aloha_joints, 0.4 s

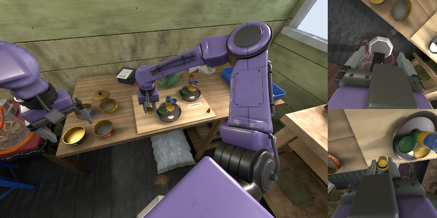R joints 141 42 28 108 -40 -71 82, 503 -264 103, 0 1 -100, -41 -91 -1, 33. L joints 151 10 46 94 -3 -87 74, 472 38 267, 0 0 -100, 0 -100 0, 94. Torso joints 710. Camera 130 -50 604, 50 -42 -76, -63 -77 1
[2.640, 0.174, 0.804, 1.641, -0.059, -1.516, 1.293, 1.00, 2.455, 0.731, 0.490, 1.885, -0.698, -1.239, 1.432, 0.35, 0.710]

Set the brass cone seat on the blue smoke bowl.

[2.641, 0.174, 0.804, 1.640, -0.058, -1.517, 1.293, 1.00, 2.692, 0.929, 0.390, 1.827, -0.593, -1.538, 1.337, 0.00, 0.710]
